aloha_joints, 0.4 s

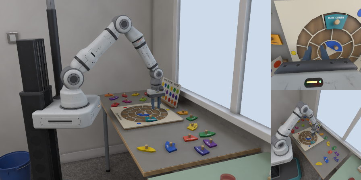R joints -26 42 108 0 31 -89, 521 222 64, -1 0 -100, -91 -42 1, 30. Torso joints 483. Base. Camera 482 -1238 575, -6 96 -26, 100 6 -2
[-0.448, 0.727, 1.884, 0.004, 0.540, -1.559, 0.27, 0.483, 0.000, 0.000, 0.000]

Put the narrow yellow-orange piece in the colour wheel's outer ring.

[-0.410, 0.882, 1.537, 0.000, 0.728, -0.911, 0.27, 0.483, 0.000, 0.000, 0.000]
